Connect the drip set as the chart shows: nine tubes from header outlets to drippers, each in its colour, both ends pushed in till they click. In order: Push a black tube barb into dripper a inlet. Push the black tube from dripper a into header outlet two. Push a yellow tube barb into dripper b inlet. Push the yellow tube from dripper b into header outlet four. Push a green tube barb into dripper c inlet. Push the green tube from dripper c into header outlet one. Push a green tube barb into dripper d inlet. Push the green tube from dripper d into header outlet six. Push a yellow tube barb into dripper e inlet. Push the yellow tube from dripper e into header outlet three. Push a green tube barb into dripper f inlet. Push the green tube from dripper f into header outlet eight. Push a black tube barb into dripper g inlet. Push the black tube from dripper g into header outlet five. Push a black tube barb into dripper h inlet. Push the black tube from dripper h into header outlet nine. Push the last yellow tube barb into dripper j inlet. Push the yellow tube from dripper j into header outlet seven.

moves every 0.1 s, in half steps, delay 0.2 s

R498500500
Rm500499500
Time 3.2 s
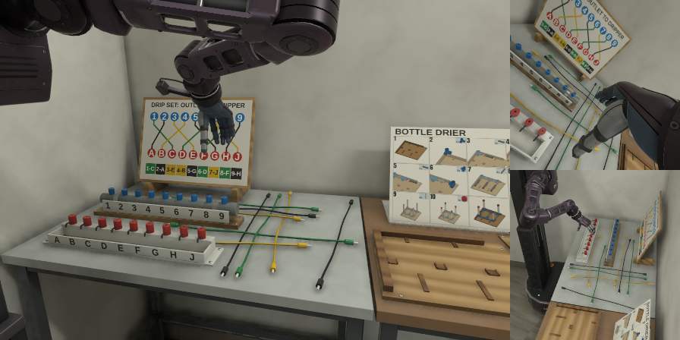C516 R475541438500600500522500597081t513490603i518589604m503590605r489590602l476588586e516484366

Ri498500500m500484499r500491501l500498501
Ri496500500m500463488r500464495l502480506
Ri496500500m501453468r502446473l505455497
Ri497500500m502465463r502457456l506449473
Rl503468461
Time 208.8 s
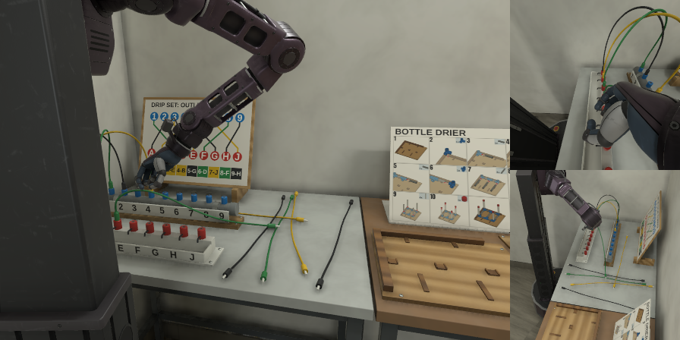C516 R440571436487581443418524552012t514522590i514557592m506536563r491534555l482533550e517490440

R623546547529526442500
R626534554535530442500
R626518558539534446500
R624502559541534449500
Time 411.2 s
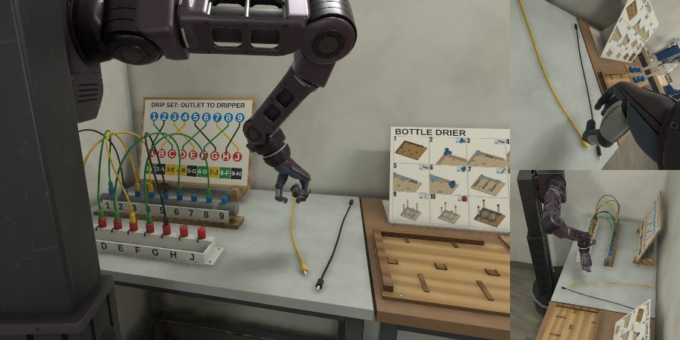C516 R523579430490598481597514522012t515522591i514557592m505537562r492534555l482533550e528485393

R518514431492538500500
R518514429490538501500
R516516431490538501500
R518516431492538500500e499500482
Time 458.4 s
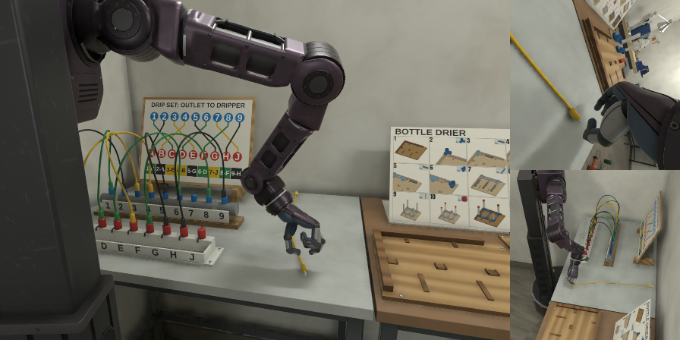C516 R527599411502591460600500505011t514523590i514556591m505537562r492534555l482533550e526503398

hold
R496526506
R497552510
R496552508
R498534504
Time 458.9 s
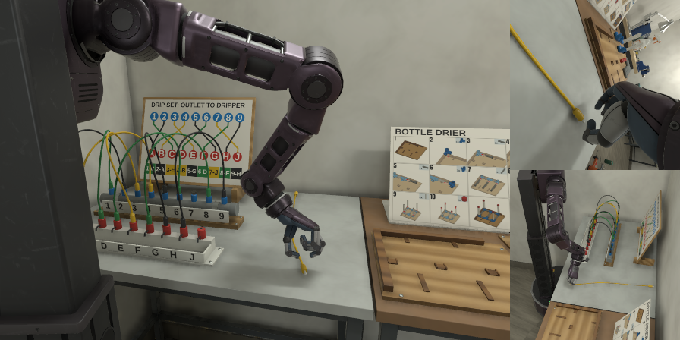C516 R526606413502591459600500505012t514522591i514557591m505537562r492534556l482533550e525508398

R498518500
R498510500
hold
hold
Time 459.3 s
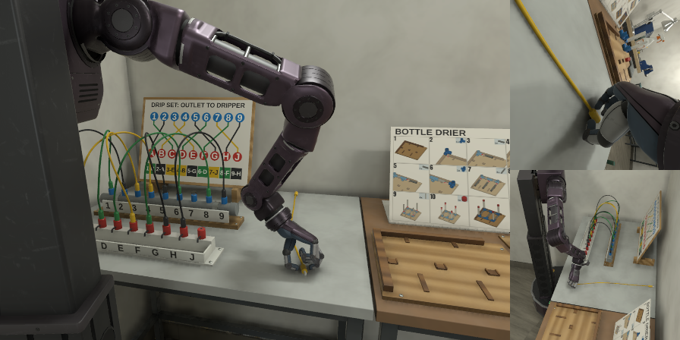C516 R526609413502591460600500505012t514522591i514557591m505537562r492534556l482533550e523513398

Rt500505500i500495500
R498500500498500500500
hold
Ri500496500
Ri500496501
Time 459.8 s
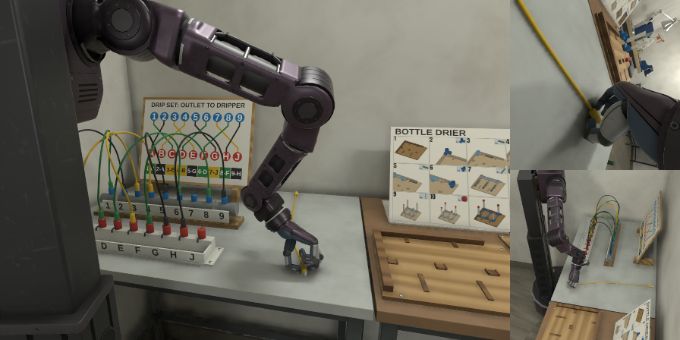C516 R526609413502591459600500505005t514527590i515553591m505537562r492534556l482533550e523513398

Rt500501500i500496501
Rt500500499i500498499
Rt501505497i501494497m500500498r500500498l500500498
Rt502510494i502490494m500500497
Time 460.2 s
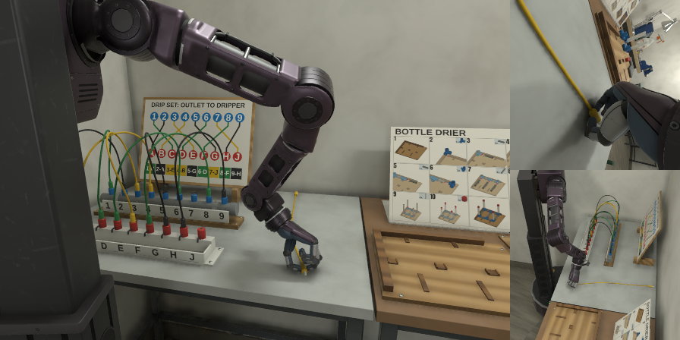C516 R527609413502591459600500505004t514527591i515550592m505537562r492534556l482533550e523513398

Ri502492495r500500497l501500498
Rt501507498i501494498m500500497l501500498
Rt501505499i501495498r500500498
Rt500505499m500500497r500500498l500500498
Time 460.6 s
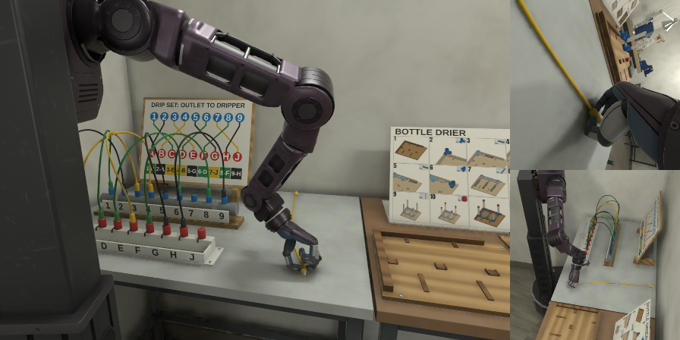C516 R526609413502591459600500505002t515528589i516549590m505537559r492534553l483533548e523513398

Rr500500498l500500498
Rm500500497r500500498
R500496502
R498480502504498502500m500500498r500500498l500501498
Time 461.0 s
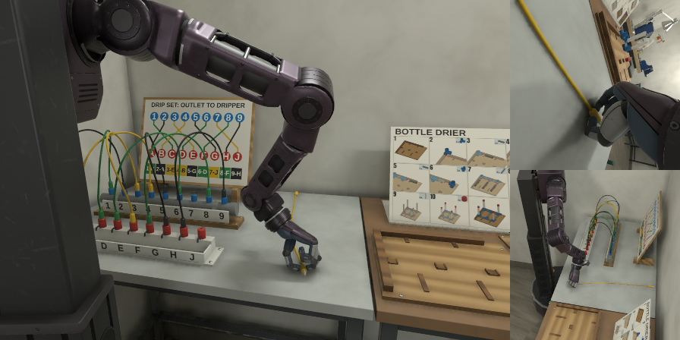C516 R526609413502591459600500505002t514528590i516549591m506537556r492533551l483533545e523513398

R496462502508498504500
R492446500515498509500
R490436501521498513500t501506498i501494497m500501499r499501499l500501499
R488428501527498516500
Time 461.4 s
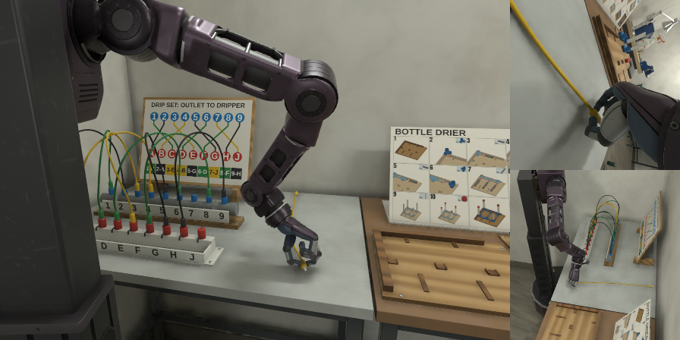C516 R526603413500593465600503506002t514528590i516549591m506537554r492533548l482534543e526505398

R486426503529498520500t501507497i501493496
R482432505532496524500t501508496i501492495r500501499
R480444507530496526500t502510496i502490495e496404508
R476456507530494526500t502511495i502489494r500501499
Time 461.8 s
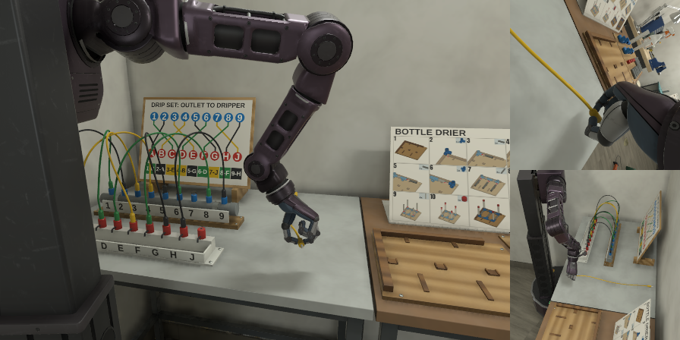C516 R524590414489598482599513510002t514528590i515549591m506538553r491534548l482535543e528482401

R477466509528494526500t502512494i502488493r500501500
R475472510526492526500e494458474
R475474514526492526500t502511495i500489493r500501500e497468446
R475476514528492528500t502510496i500489494e495482422
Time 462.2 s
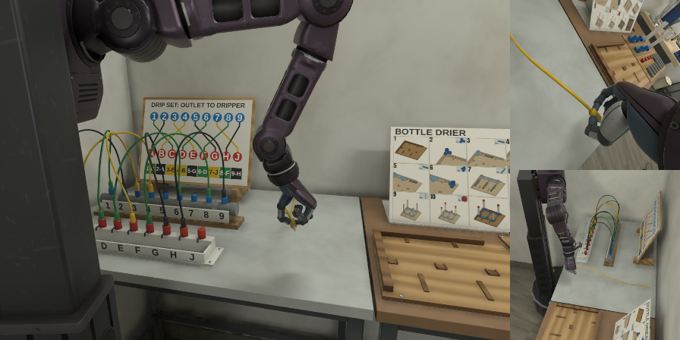C516 R518581416471596501594528518002t515529589i518548591m506538553r492535547l482535543e527469399

R475476512528492528500t502511495i501489493e493488412
R473476512528492528500e488498409
R473476514528492526500i503488493e484508409
R473478514526492526500e480520409
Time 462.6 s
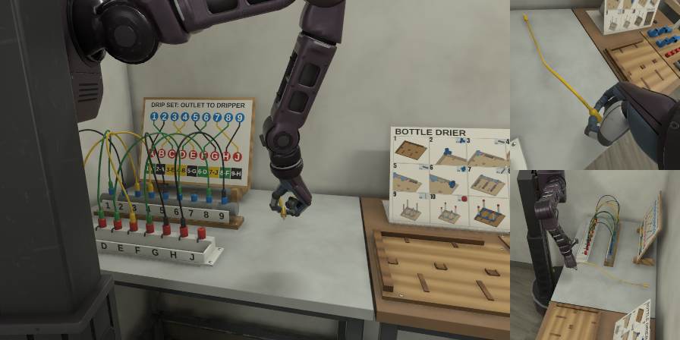C516 R513576419453587517586541530002t515529590i515549591m506538553r492536547l482535543e525467382

R473478514526492528500e477528411
R471476516528492528500
R473476516528492528500
R471480516528488526500e481538449
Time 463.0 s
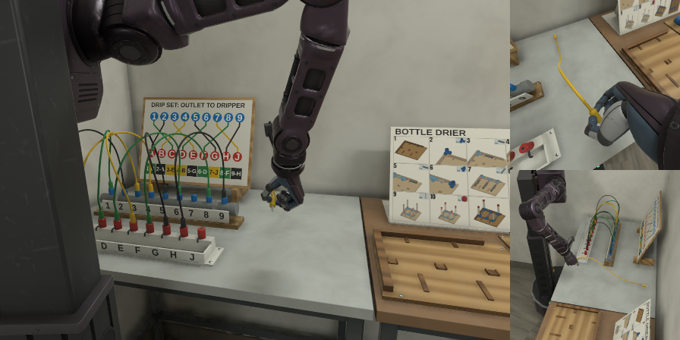C516 R507571422436571529575550544002t515529590i515549591m506538553r492536547l482535543e521472364

R473486516525484522500e488540469
R471494518523480519500t501508497i502491495e497538488
R469500516521474515500t501506497i502492495m500500499e504540504
R467504516521470513500t500504499i501495497
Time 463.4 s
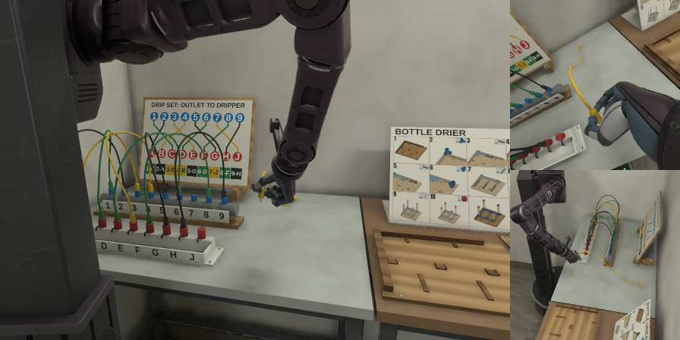C516 R500567426420551533558552562002t515529590i515549591m506538553r492536547l482535543e518480357

R469508514519470511500
R473508512516472507500
R477506509512478505500t500505498
R478502507510480505500e521500543
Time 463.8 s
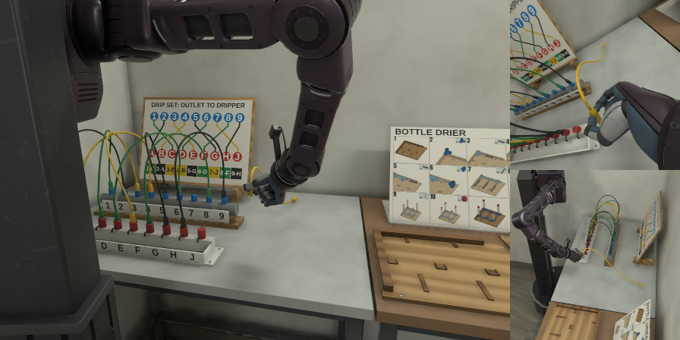C516 R494568428411540521540546579003t515528591i515549591m506538552r492536547l482535543e520488360

R479504509510478505500e540478594
R473508514514474507500e544480626
R469510518519470509500e532500622
R465510516521468509500e519516607
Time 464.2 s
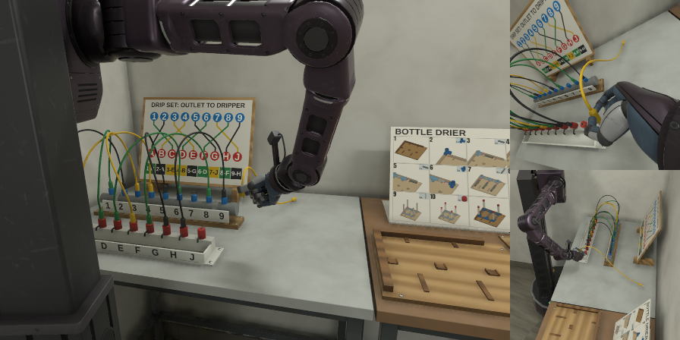C516 R490568429407536511527541587003t515528590i515549591m506538552r492536547l482535543e526486376

R465508512519468509500e510522594
R465508512519468509500
R463508514521466511500
R465508514521466511500e492532563
